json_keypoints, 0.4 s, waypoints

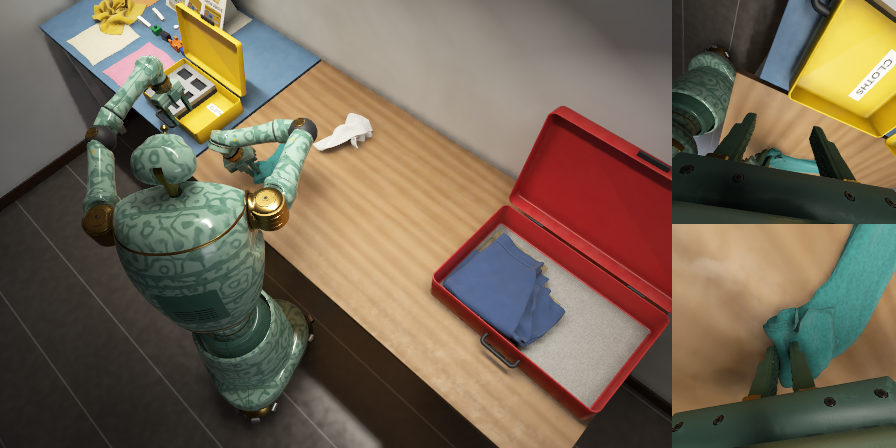R 464 -130 17, 6 -33 -94, 18 -93 33, 15. L 634 103 171, -15 -22 -96, 82 -57 1, 66. Base. Camera -707 -497 1533, 52 5 -86, -6 -99 -9
{"right": {"points": [456.5, -90.7, 130.6, 460.4, -113.8, 11.6, 466.7, -146.6, 23.4]}, "left": {"points": [651.8, 129.1, 286.6, 669.5, 78.2, 171.0, 599.0, 127.5, 170.6]}, "base": [0.0, 0.0, 0.000]}

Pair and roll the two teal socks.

{"right": {"points": [457.1, -97.8, 124.3, 462.5, -125.1, 6.7, 467.3, -150.4, 16.0]}, "left": {"points": [652.8, 128.7, 285.9, 670.3, 77.9, 170.3, 599.8, 127.2, 170.0]}}
